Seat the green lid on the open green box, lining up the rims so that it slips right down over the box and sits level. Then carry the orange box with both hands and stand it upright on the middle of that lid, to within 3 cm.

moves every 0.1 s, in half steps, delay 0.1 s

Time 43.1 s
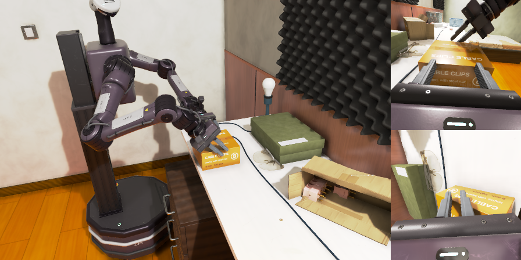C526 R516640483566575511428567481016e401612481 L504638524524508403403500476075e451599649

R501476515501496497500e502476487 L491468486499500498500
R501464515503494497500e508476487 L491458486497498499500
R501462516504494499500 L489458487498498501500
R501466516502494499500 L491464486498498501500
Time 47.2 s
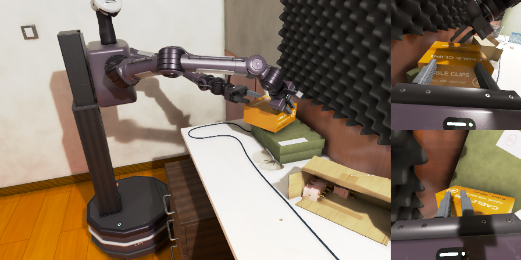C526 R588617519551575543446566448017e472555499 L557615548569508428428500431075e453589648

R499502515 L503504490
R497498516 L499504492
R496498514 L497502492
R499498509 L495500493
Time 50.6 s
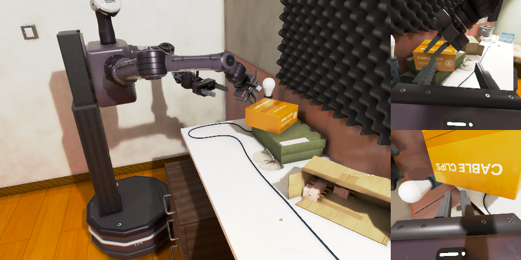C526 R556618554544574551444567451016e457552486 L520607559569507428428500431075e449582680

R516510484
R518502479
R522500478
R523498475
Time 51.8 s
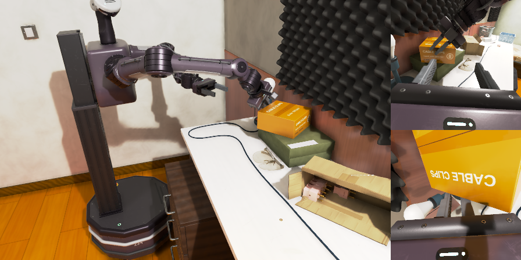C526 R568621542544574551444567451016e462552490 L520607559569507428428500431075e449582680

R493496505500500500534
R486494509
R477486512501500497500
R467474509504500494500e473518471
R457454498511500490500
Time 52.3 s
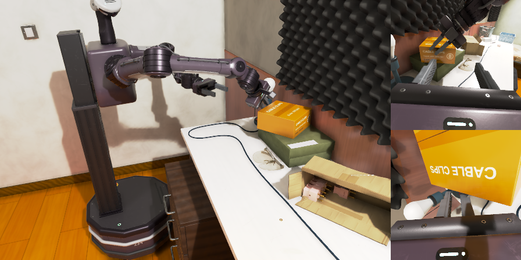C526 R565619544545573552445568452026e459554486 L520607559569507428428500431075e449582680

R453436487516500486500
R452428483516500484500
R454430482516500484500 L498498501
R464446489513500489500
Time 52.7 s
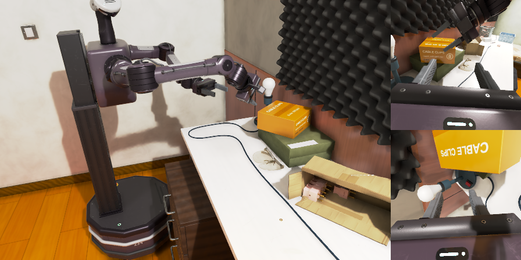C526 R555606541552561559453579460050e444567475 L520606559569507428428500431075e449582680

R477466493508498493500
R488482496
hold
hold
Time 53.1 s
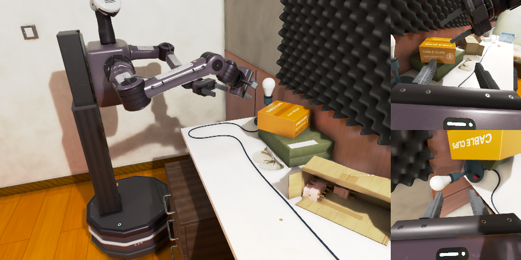C526 R551600539555556563457583464050e441573474 L520607559569507428428500431075e449582680

hold
R504504505497500503466
R511512507492500507500
R518522511484500514500
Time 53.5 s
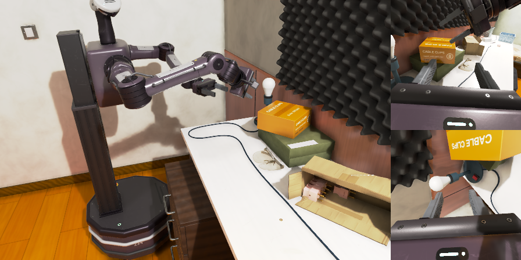C526 R553601540553558562456581462050e442571474 L520607559569507428428500431075e449582680

R528530514479498520500
R534534518476498523500
R534536518474498524500
R533536516476498521500
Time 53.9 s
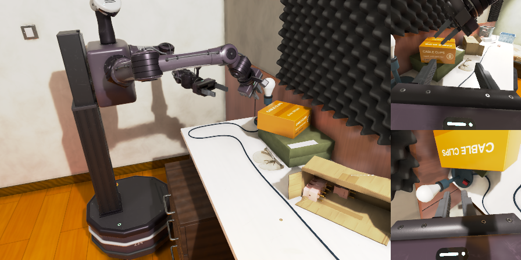C526 R560609543540577550443564448016e457549487 L520607559569507428428500431075e449582680

R531536517479498518500
R525538517486498513500
R521538512490498508500
R516530503
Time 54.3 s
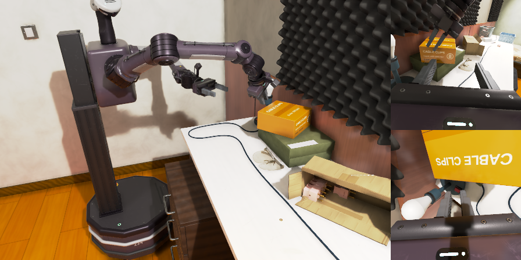C526 R567618546530586541438550440016e469544502 L520607559569507428428500431075e449582680

R515520499
R514510493500504500500
R514502491500506500500
R516496492499508498500
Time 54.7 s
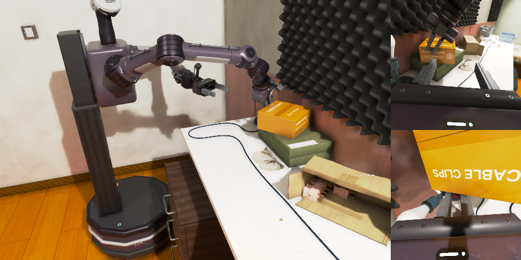C526 R571621545531586540436550441016e472546504 L520607559569507428428500431075e449582680

R519496493499512498500
R521496493500516500500
R518498492500516500500
R518498492500516500500
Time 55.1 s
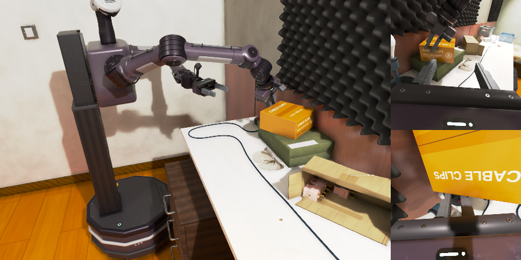C526 R575621543534586537431550447016e473546506 L520607559569507428428500431075e449582680

R519498493500516500500
R519498493499516498500
R520496491499516498500
R520496491500516500500
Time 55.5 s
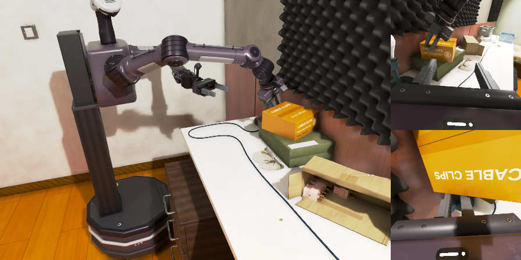C526 R580621541539586532425550457016e476548509 L520607559569507428428500431075e449582680

R519496493500516500500
R515498495500512500500
R511498494500510500500
R505498496
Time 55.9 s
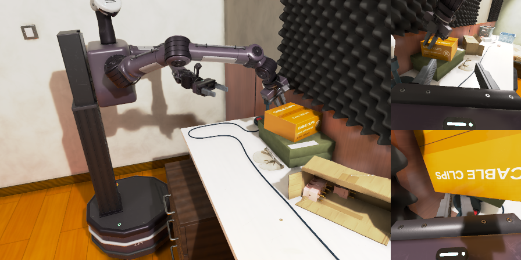C526 R585621540542586528421550464016e478549512 L520607559569507428428500431075e449582680

R500498500499504498500
hold
R496496501500500500500
hold
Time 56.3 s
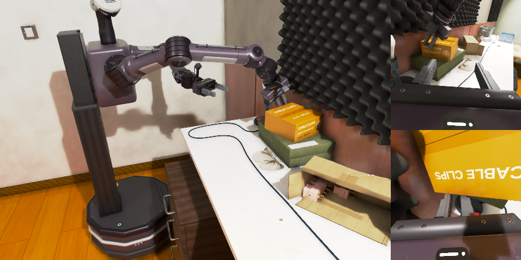C526 R585621539543586527421550466016e478549512 L520607559569507428428500431075e449582680

hold
R491498505500500500540
R486496509500500500540
R479490512501500497540
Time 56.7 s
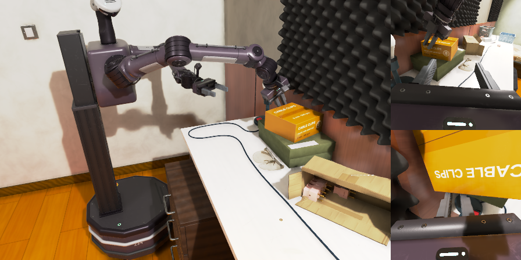C526 R584621540542586527420550466016e477548511 L520607559569507428428500431075e449582680

R470482510502500495540
R460466499507500489540
R451452487509500484535
R445442477511500482500e435516415
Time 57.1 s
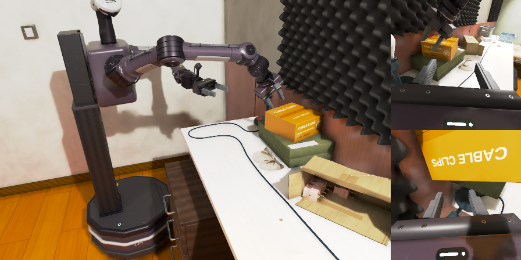C526 R576614540549581531425558468063e468546499 L520607559569507428428500431075e449582680

R445438475512500479500
R447440476512500479500
R450444479511500482500
R461458484508500487500
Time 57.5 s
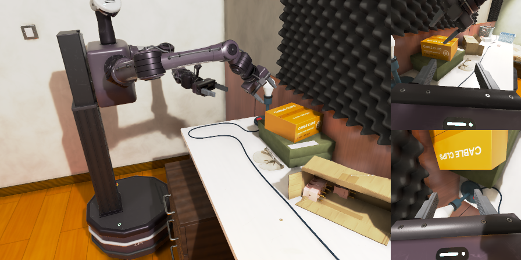C526 R566603535560571537434570473070e455552484 L520606559569507428428500431075e449582680

R473474490506498492500
R486488496
hold
R499496503500500500500
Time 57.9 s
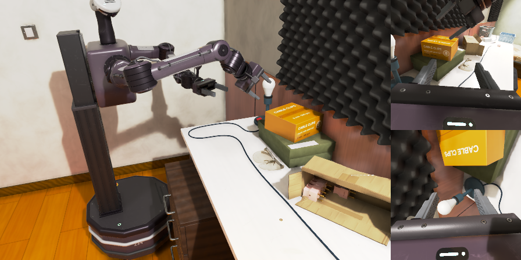C526 R562598533563566540438574475070e448560478 L520607559569507428428500431075e449582680

hold
R496498501
hold
hold
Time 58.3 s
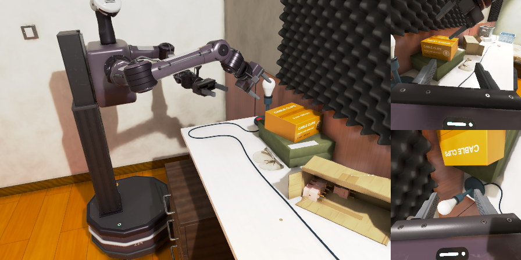C526 R562598533563566540438574475070e448560478 L520607559569507428428500431075e449582680

hold
hold
hold
hold
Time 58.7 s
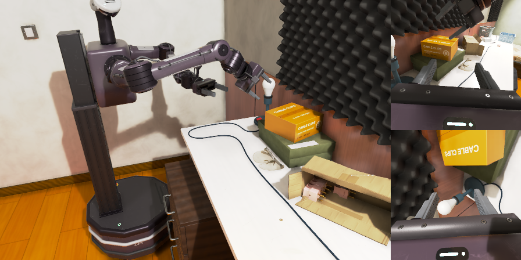C526 R562598533563566540438574475070e448560478 L520607559569507428428500431075e449582680

done
